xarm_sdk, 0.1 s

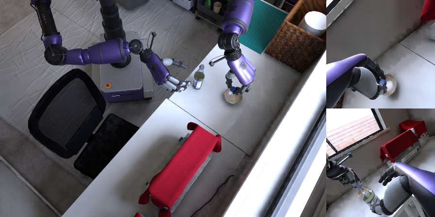R 635 448 893, 2 90 -43, 100 -2 0, 95, tips 27 21 218, 37 141 219, 7 143 220, -22 143 213, -48 146 191. L 736 735 855, -5 0 -100, -71 -70 4, 19, tips 26 -57 217, 42 -103 220, 10 -101 219, -18 -76 98, -39 -73 89. Camera 1447 189 2155, -43 7 -90, 12 99 2
right.set_servo_cartesian([635.3, 448.2, 892.7, 179.7, -64.8, 88.9])
right.set_gripper_position(479)
right.move_thumb(26.6, 21.1, 217.7)
right.move_index(36.6, 141.5, 219.4)
right.move_middle(6.6, 142.5, 219.6)
right.move_ring(-21.9, 143.2, 213.1)
right.move_little(-48.1, 145.9, 191.4)
left.set_servo_cartesian([736.4, 735.3, 855.1, 177.7, 2.1, -45.5])
left.set_gripper_position(97)
left.move_thumb(26.2, -56.9, 217.3)
left.move_index(41.9, -103.1, 219.6)
left.move_middle(10.4, -101.4, 218.9)
left.move_ring(-17.5, -75.8, 97.5)
left.move_little(-38.7, -73.1, 88.9)

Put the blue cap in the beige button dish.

right.set_servo_cartesian([634.7, 412.8, 908.9, 180.2, -64.9, 89.8])
right.set_gripper_position(480)
right.move_thumb(26.7, 21.2, 217.8)
right.move_index(36.6, 141.7, 219.4)
right.move_middle(6.6, 142.6, 219.6)
right.move_ring(-21.8, 143.4, 213.1)
right.move_little(-48.1, 146.1, 191.4)
left.set_servo_cartesian([744.2, 751.7, 838.7, 179.8, 0.1, -50.5])
left.set_gripper_position(24)
left.move_thumb(30.7, -85.3, 208.4)
left.move_index(38.2, -85.0, 213.3)
left.move_middle(10.7, -91.3, 214.8)
left.move_ring(-17.5, -75.7, 97.3)
left.move_little(-37.5, -72.4, 89.6)
